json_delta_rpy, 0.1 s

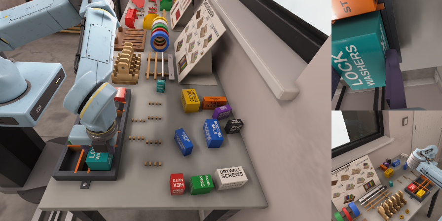R 504 -260 83, 0 0 -100, 100 0 0, 54. Base. Camera 630 -509 510, 5 69 -73, 100 -2 6

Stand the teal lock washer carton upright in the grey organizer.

{"arm": {"position": {"x": -0.1, "y": -0.1, "z": -2.6}, "grip": 0.56}}
